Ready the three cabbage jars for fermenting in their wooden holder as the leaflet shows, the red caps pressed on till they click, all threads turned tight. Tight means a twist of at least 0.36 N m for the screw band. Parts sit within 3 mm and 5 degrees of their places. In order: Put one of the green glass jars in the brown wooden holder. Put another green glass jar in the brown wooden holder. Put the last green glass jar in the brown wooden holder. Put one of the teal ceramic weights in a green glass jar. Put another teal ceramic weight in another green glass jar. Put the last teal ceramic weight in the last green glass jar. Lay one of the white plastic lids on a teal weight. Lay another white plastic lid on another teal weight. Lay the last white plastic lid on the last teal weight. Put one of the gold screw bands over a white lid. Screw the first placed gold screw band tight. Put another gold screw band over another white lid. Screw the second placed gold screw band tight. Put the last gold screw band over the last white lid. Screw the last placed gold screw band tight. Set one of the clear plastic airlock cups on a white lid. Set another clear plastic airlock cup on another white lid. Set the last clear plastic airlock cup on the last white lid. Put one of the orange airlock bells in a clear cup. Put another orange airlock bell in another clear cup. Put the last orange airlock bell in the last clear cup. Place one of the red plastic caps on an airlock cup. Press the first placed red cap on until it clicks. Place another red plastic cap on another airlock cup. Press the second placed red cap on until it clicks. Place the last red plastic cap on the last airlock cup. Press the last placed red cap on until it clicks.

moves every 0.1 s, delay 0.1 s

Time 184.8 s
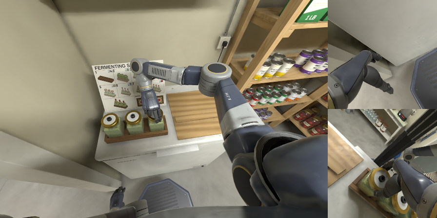C552 R488622336499600500536500407073t515505625i524593626m507593625r491540561l479540555e542564329 L433743249500600500524500403096t515512623i521394624m504394625r487393622l472396602e476629235 E486552

R502499499500521500500t504540493i498481500m499479497r500501497l500501498
R502499499500530500500t504537494i498483500m499481497r500501498l500501498
R502500499500538500500t504534495i498484500m500482498
R502500499500545500500t504533496m500483498r500501499l500501499e542509495
R502499498500550500500t503532496i499485500m500484498
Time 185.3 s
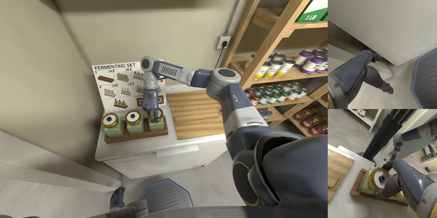C552 R488622336500600500491500400073t515505625i523593626m506593625r490541557l479541552e553569328 L433742249500600500524500403096t515512623i521394624m504394625r487393622l472396602e476629235 E486552

R502500498500552500500t503530497i499486501r500501499e553507486
R502500498500552501500m501485499r499501499
R501499498500552501500t503528497e547499481
R501499497500551500500r500501499
R500500497500547500500t503528497e531485485
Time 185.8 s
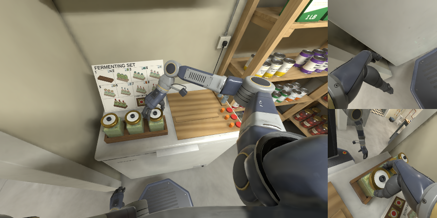C552 R488622336500600500413500450073t515505625i523594626m506593625r490542556l478542551e579571321 L433742249500600500524500403096t515512623i521394624m504394625r487393622l472396602e476629235 E486552

R500500497500543501500
R500499497500538500500e512472494
R499499497500534500500e502465499
R499500497501532500500e497464501
R499500497500531500500
